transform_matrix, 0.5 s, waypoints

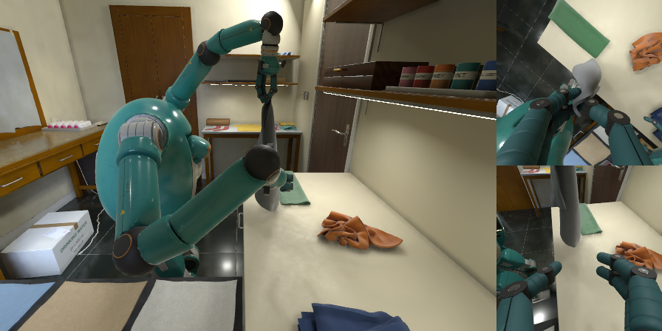R 376 -331 1060, 30 76 -58, 95 -32 7, 51, tips 0 -35 145, 12 34 146, -12 33 146. L 412 -59 1282, 0 19 -98, 49 -85 -17, 0, tips 0 4 145, 12 -5 147, -12 -2 145. Base. Camera 215 -910 1347, 15 92 -36, 99 -15 1
right matrix: 0.132 0.945 0.298 0.376 0.569 -0.319 0.758 -0.331 0.812 0.070 -0.580 1.060; gripper: 0.051; thumb: 0.000 -0.035 0.145; index: 0.012 0.034 0.146; middle: -0.012 0.033 0.146
left matrix: 0.871 0.491 0.005 0.412 0.481 -0.855 0.195 -0.059 0.100 -0.167 -0.981 1.282; gripper: 0.000; thumb: 0.000 0.004 0.145; index: 0.012 -0.005 0.147; middle: -0.012 -0.002 0.145
base: 0.000 0.000 0.000

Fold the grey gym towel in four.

right matrix: 0.133 0.945 0.298 0.376 0.569 -0.319 0.758 -0.331 0.812 0.069 -0.580 1.059; index: 0.012 0.033 0.146; middle: -0.012 0.034 0.146
left matrix: 0.963 0.251 0.099 0.425 0.231 -0.957 0.176 -0.060 0.139 -0.147 -0.979 1.275; thumb: 0.000 -0.024 0.127; index: 0.012 0.020 0.133; middle: -0.012 0.017 0.134
